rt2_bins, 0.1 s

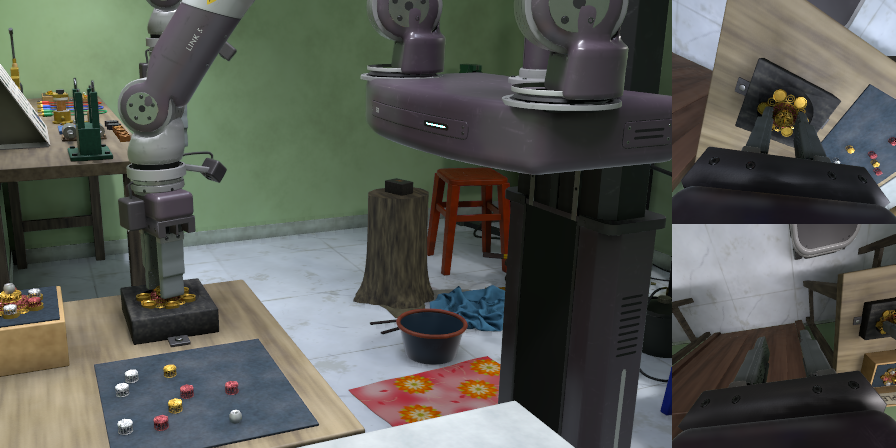R 400 -311 993, 1 0 -100, 0 100 0, 45. L 477 -37 852, -1 0 -100, -24 97 1, 32. Base. Camera 631 869 1180, -38 -88 -27, -92 40 0

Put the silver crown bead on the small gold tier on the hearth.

0 128 128 128 128 128 128 134 128 128 132 128 128 128 152 128 128 128
